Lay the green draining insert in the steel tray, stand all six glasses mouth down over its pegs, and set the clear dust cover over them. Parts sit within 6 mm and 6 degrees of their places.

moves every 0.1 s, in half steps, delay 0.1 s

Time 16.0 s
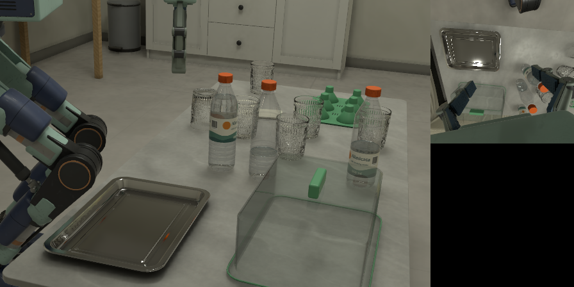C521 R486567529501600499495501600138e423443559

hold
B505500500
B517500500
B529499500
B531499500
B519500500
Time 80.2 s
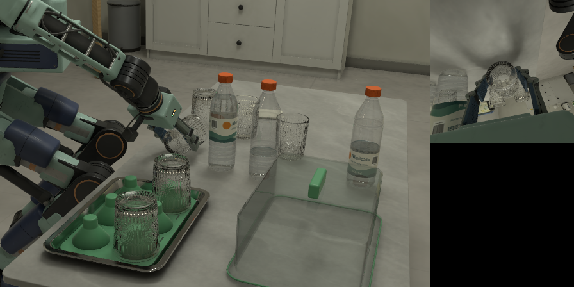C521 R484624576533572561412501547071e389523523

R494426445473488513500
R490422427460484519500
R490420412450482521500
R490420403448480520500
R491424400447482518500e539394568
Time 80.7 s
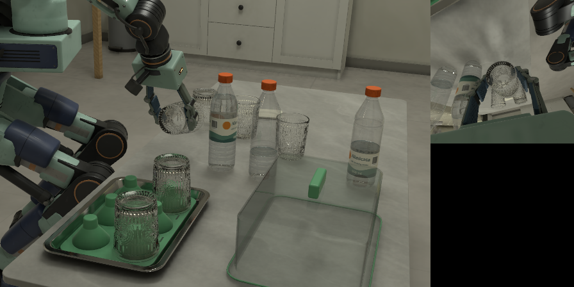C521 R482604558514592536406501535071e400488535

R495430396446488517500e537410569
R501438394446494517500e541428564
R504444387445498515500
R505450385445502515500
R504462381445502515500
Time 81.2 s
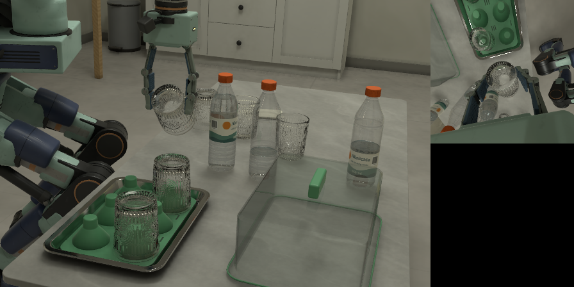C521 R481587530497599488404501527071e411470552

R499476381443502516500e558494524
R493494377441502517500e562512509
R488510382441500517500e566526500
R486516396447498514500e563536493
R488516417457498512500e550538490
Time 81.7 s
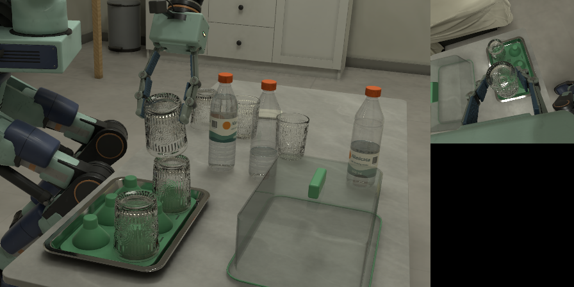C521 R480584499483579441404500528071e428474554

R491510449475500507500
R496504478488500503500
R498498492
R498502496
R498500496498500501500
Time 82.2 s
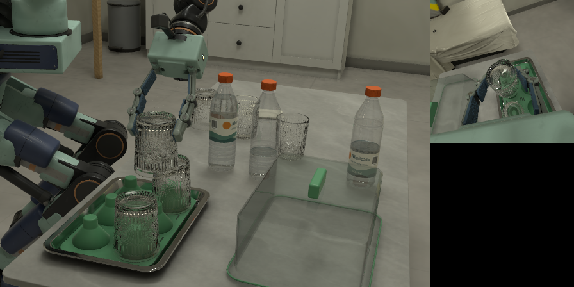C521 R478586489480567428404501528071e432478553

R499500498
hold
hold
hold
R500502500
R499508498
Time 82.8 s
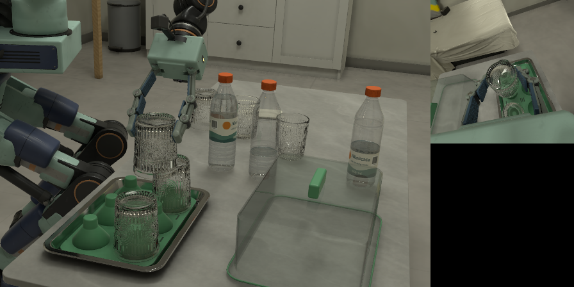C521 R478586489479566428404501528071e432478553

R499526498
R499548498
R499566498
R499576498e522552472
R500578500e522556472
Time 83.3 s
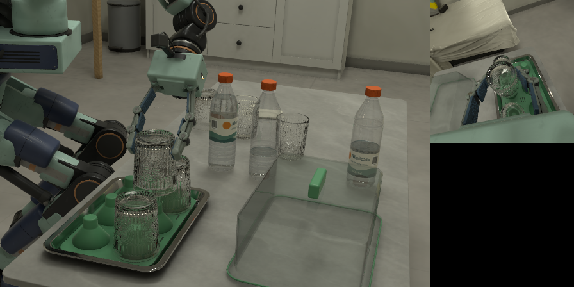C521 R478598488479566428404500528071e437487548

R500572500e520552477
R501556502
R501540502
R500520500
R500508500
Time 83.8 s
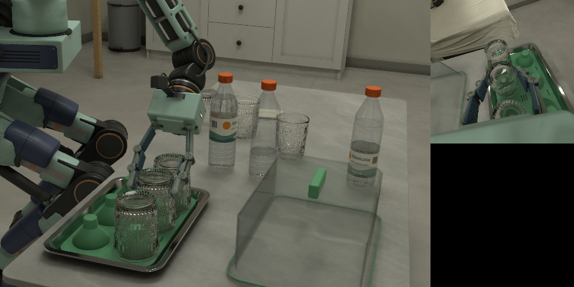C521 R478614488479566428404501528071e441497545

hold
hold
R498502501502500499512
hold
hold
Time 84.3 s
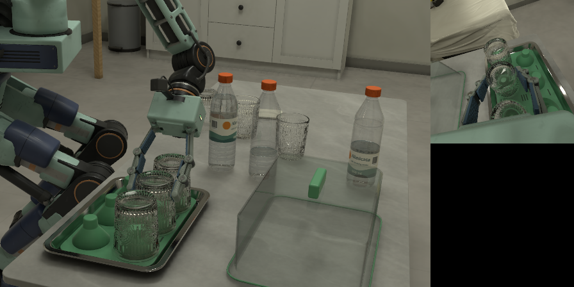C521 R478614488479566428404501528078e442497544

hold
hold
R501498502
hold
R503494505
R506484517
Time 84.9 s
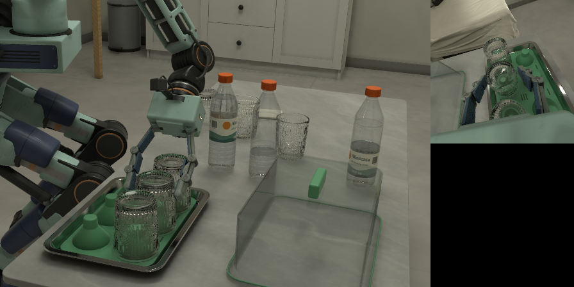C521 R478614489479566428404501528083e441496545

R510472531
R514460544502500499500
R518452558508500498503e491458522
R526444570520500495500e472446520
R530438577532502492503e457438520
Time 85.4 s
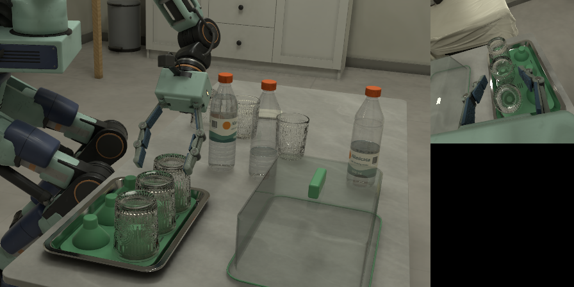C521 R482604500481570431404501528086e441489549

R536432585541502488500e445436519
R539432588547502487503e440448513
R542432593549502486500e445462506
R542440595547502487503e457478498
R545456600542506487500e475494494
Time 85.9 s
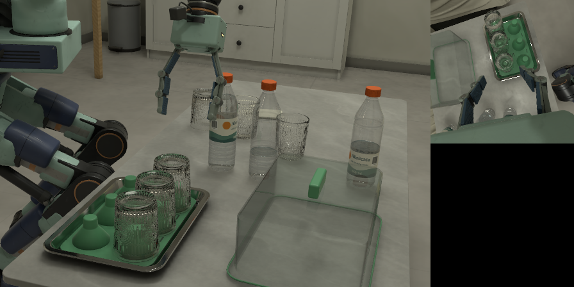C521 R492586524490592463404501529092e427474554

R547474604539510488504e494506492
R549486609534512488500e505512491
R551492613534512488503
R548500612533512486500
R546506611533512486500
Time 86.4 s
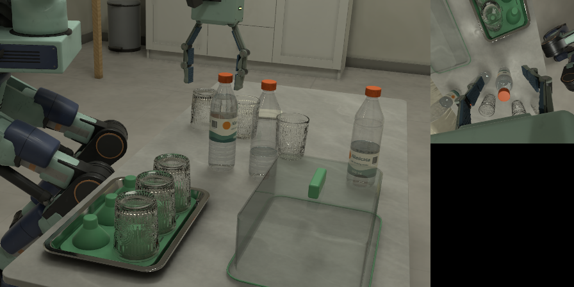C521 R506581556501600498408501539101e426475552

R539524606533508486500e508532474
R532544602534506484504e506546462
R525560601536504483500
R525566599536504483500
R524568597538504482500
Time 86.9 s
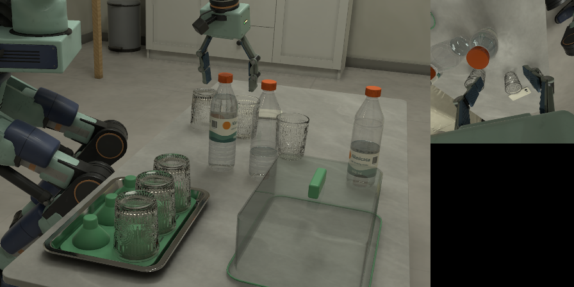C521 R515593584515595528410501544105e429487544

R522568598535504481503
R518560585530504484500
R515546566524502486500
R510528540515502491500
R504514518507502497500
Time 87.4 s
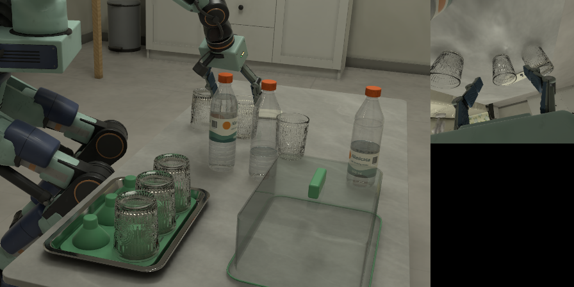C521 R519606604527583549411501547108e433504536

R500504504504500498500
hold
hold
hold
R504504503
R507510506
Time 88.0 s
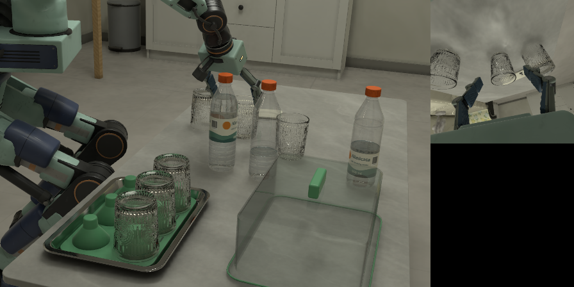C521 R519607605527582551412501547108e433505536

R511528515
R516544525
R520552533
R520552533e546528518
R516546530e539526517
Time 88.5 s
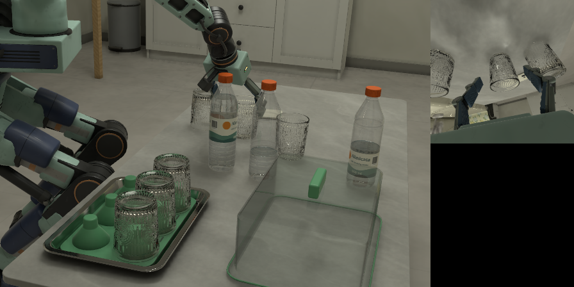C521 R523617611527582551411500546108e443512539

R512540525499500498460e535518519
R507524514499502498460e521510512
R505510506500502500460
R501502502498500501462
hold
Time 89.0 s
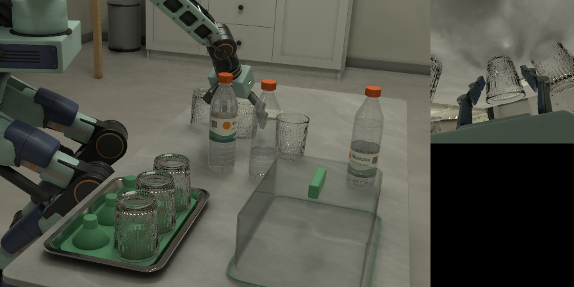C521 R526624615528582551412501547083e448515542

R500500500
hold
hold
hold
R500498500
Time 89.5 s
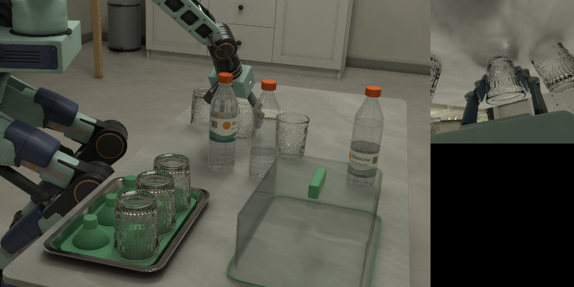C521 R526624615527582550412501547073e448514542

R500494500
R500480500498500501500
R500466500495500503500
R497464499482502509500
R494470496470504516500
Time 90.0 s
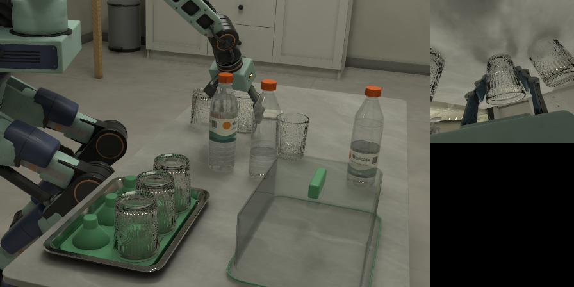C521 R526619615525586545412501547073e450505547

R481482487458506524500
R467494471449504528500
R453502456446502530500
R440506444446500530500e535462598
R432510439446500530500e535484583
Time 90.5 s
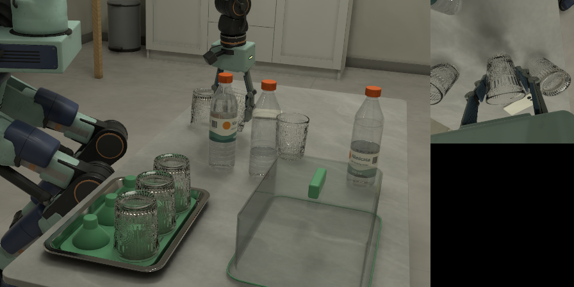C521 R517617608505600507413501550073e460486571

R428512437444500531500
R431512438444498531500
R434510440445498533500
R434508445445498533500
R439506451446496530500
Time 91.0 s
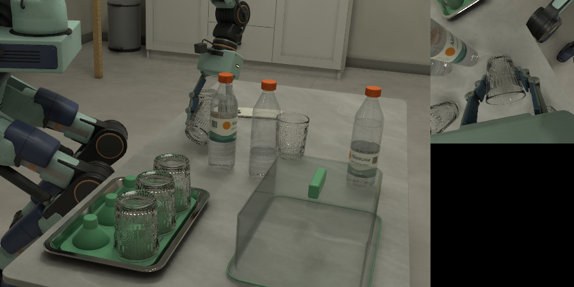C521 R497621591474585454413500549073e472489596

R450504459452494525500
R461504470461496521500
R475502481477498513500
R489502490489498505500
R496500495496500502500
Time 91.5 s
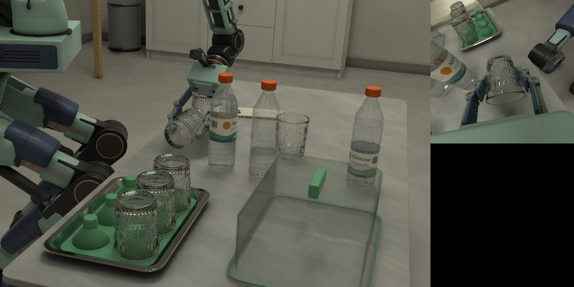C521 R488621584465563431411501546073e479500608

hold
hold
R500502500
R500506500e504510494
R500516500
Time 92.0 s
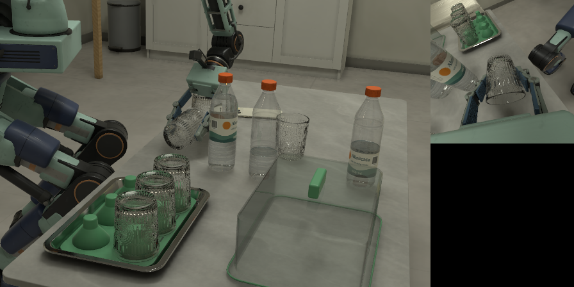C521 R488622584464563431411501546073e480501607

R500524500
R498522501
R500512500500500500515
R500504500
hold
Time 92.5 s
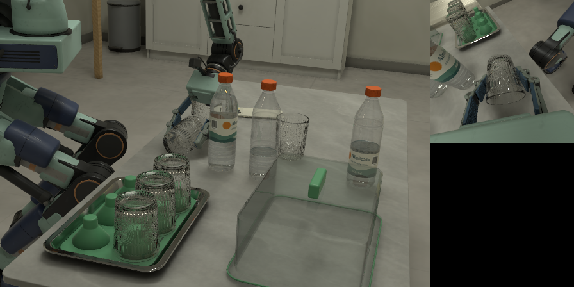C521 R488627584464563431411501547081e481505607

hold
hold
R500500500504500498500
R500500500509500496500
R498498496524500489500
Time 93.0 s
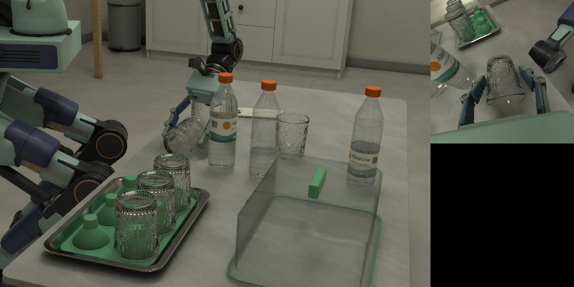C521 R488627584465565432411501546088e481504607

R498498492539500479500
R498498490550500474500
R497500493557500471500
R496500491559500470500e412432389
R496498491559500470500e404450381
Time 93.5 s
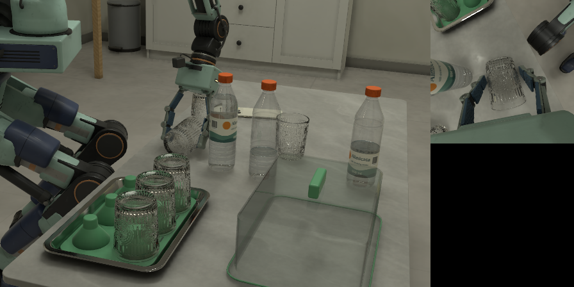C521 R487627582483592465411501546088e468486589

R496500491559500470500e399474375
R496500491559500470500e391498368
R494502492556502474500e385524364
R495502489553502473500e372556359
R498502490553500473500e352590355
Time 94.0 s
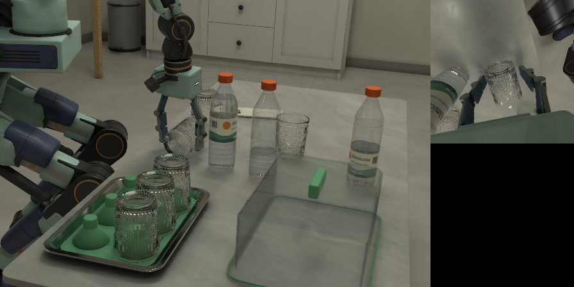C521 R486627579511597520411501546088e434484548

R498502490553500473500e337626365
R498504492553500473500e333656389
R497504493552500473500e342668422
R497502495541502479500e377640459
R499500498523502487500
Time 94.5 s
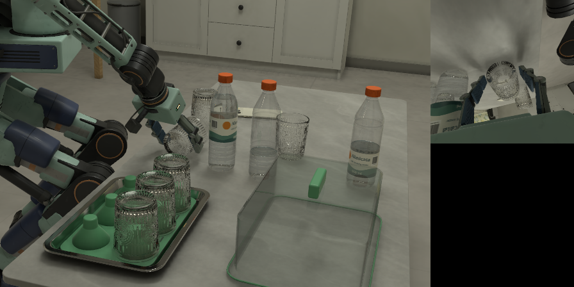C521 R484627576531574559412500547088e395521523

R500500500510500493475
R500500500504500498500
hold
hold
hold
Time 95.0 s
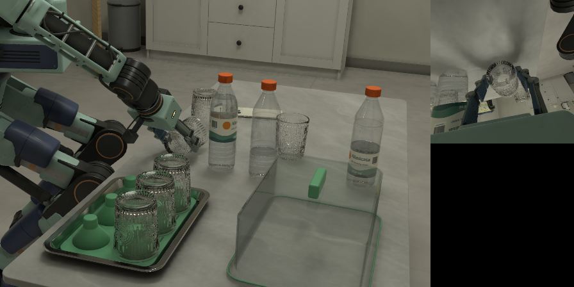C521 R484627576533571562412501547071e392526523

hold
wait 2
R500498500
R499492498
R500474496498500501500
R498454490495502503500
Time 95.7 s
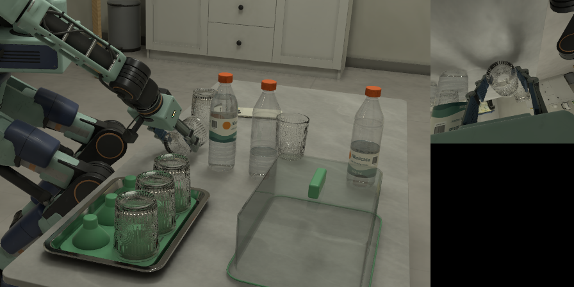C521 R484627576533571562412501547071e392525523

R490438469483510510500
R483432446471518518500
R478436429463522524500
R473442420459526530500
R476450425461532534500
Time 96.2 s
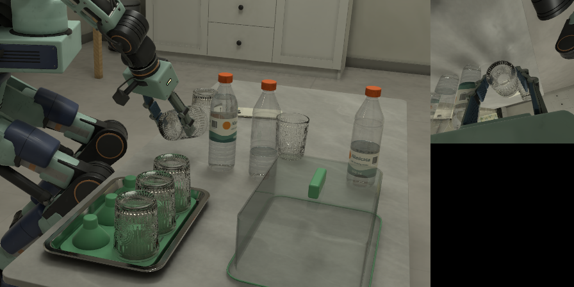C521 R480610563528588537420501559071e397485538

R478460435463538535500
R482470442466542536500
R482474447470544539500
R484474448473546541500
R484476448476546542500e575500533
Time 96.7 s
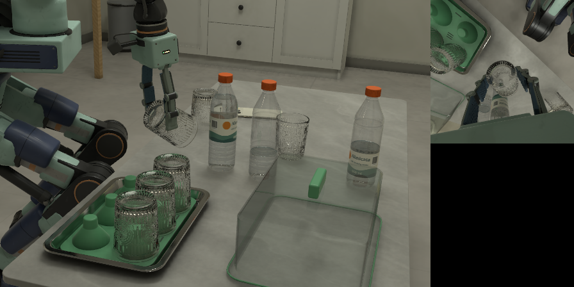C521 R475600547503600501447500585071e419464562

R482476447479546545500
R481478445485546547500
R481476440489546547500
R478476435492546548500
R478474429497546550500
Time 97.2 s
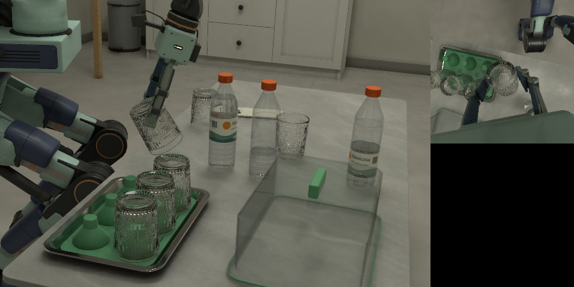C521 R470593532459591496489500599071e438475559

R478474431501544548500
R480476439503540543500
R481480451505532535500
R487488468504520522500
R493498486501508511500
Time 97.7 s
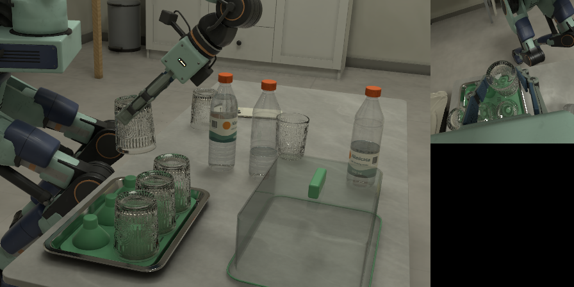C521 R465587516431571517524500597071e450498551

hold
R497500499
hold
R500498500
hold
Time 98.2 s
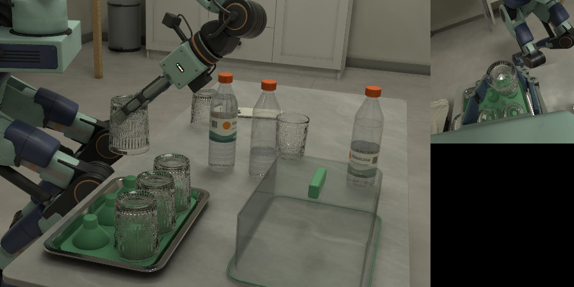C521 R464587515429567520528501596071e451502549

hold
R500502500
R499510498
R502528499
R503548501
R503566501
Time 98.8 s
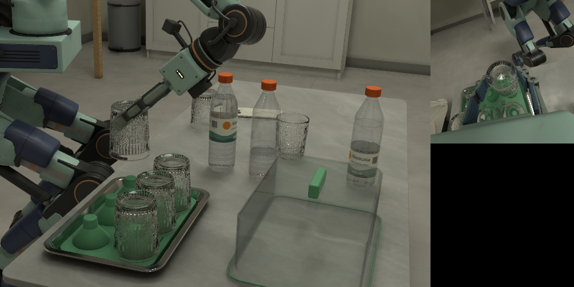C521 R464593515429567520528501596071e453506549

R502576499e507552486
R500576500
R499572498
R500556500
R500540500
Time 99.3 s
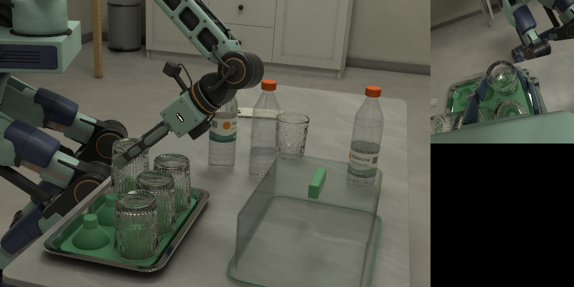C521 R464612514429567520528501596071e455519546

R503520501
R502506499
hold
hold
R501504502499502498513
hold
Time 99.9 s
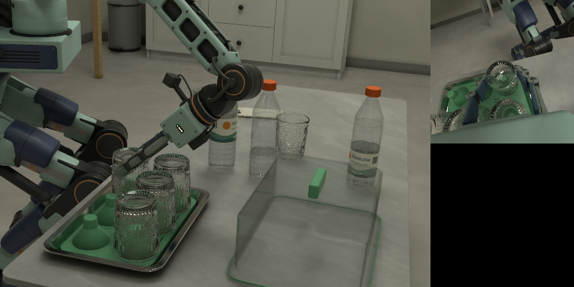C521 R464614514429567521528500596071e455522546

R500500500
hold
hold
hold
R500496500
R504492500
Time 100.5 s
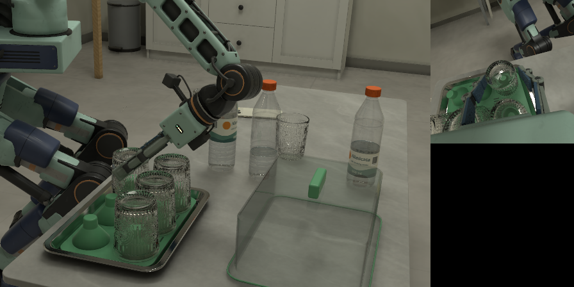C521 R464615514429567521528500596084e455521546

R512478497
R520462495500498500500
R529446500501494502500
R536438510502490504503
R542436533501476506503
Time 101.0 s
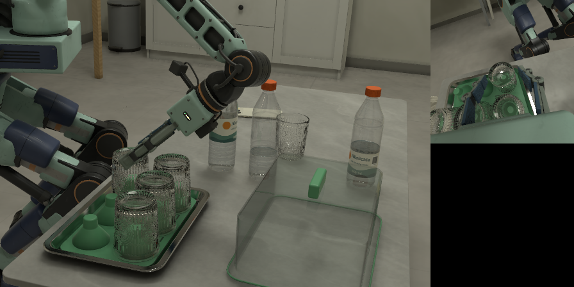C521 R470605514428567519526500597084e458518549

R548436555502462508503
R553436570500452509500
R554438576500450509500e531436571
R557438584499448512500e527444576
R556444582499446512505
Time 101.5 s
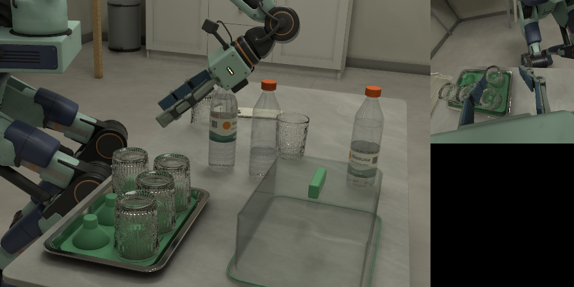C521 R482589529422562492491501600088e465504563

R564454585498444510500
R570466588495444509504
R576478590494442510500
R579486593494442510504
R582492594494440510500
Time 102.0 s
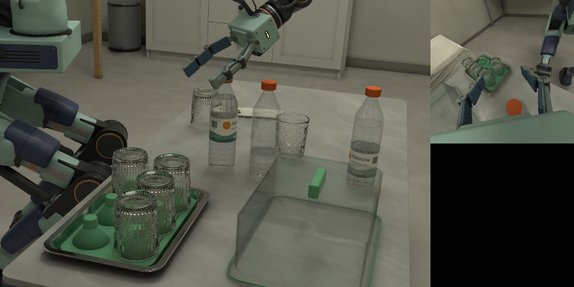C521 R502577555435553446437501577099e474495592

R581502588493440508500e520508579
R581522574495440503500e515512564
R583544565498440501504e513516556
R585562557502438499500e513520547
R585574553504438498500
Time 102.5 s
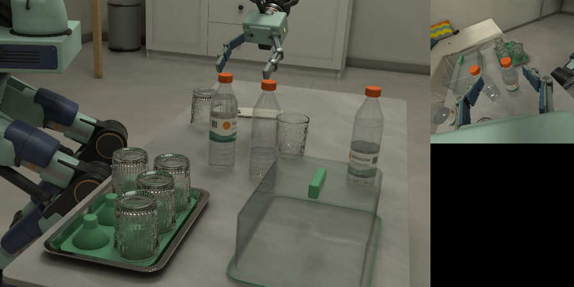C521 R523581575468547418407500536106e478498607

R585578549504438498500
R582578548504440498500
R572568541504446500500
R557554531504456500503
R535532519504472498500e503506496
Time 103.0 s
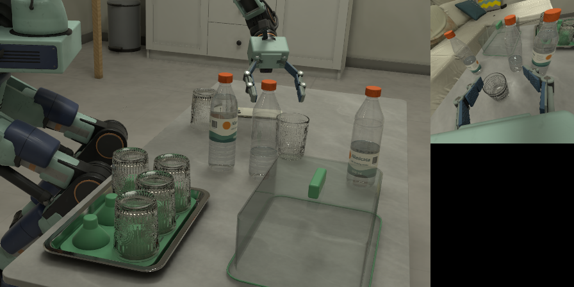C521 R546602589518549415402499479105e481505618

R517516508504488498500
hold
hold
R499500498
hold
